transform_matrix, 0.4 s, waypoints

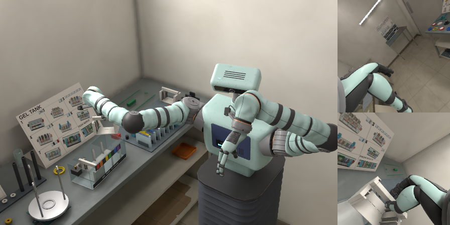R 216 -643 1100, -9 11 -99, -83 -56 1, 7, tips 12 26 104, 17 45 106, 4 46 106. L 454 188 1352, 0 0 -100, -100 0 0, 81, tips 13 10 103, 18 -89 104, 3 -90 105. Base. Camera 1356 685 2203, -66 -53 -54, -60 80 -4
right matrix: 0.550 -0.831 -0.087 0.216 -0.824 -0.557 0.108 -0.643 -0.138 0.012 -0.990 1.100; gripper: 0.007; thumb: 0.012 0.026 0.104; index: 0.017 0.045 0.106; middle: 0.004 0.046 0.106
left matrix: 0.001 -1.000 0.002 0.454 -1.000 -0.001 0.002 0.188 -0.002 -0.002 -1.000 1.352; gripper: 0.081; thumb: 0.013 0.010 0.103; index: 0.018 -0.089 0.104; middle: 0.003 -0.090 0.105
base: 0.000 0.000 0.000

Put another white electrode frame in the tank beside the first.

right matrix: 0.179 -0.983 -0.031 0.306 -0.974 -0.181 0.136 -0.613 -0.140 0.006 -0.990 1.115; gripper: 0.000; thumb: 0.014 0.041 0.100; index: 0.017 0.035 0.102; middle: 0.004 0.042 0.103
left matrix: 0.001 -1.000 0.002 0.454 -1.000 -0.001 0.000 0.188 0.000 -0.002 -1.000 1.352
base: 0.000 0.000 0.001
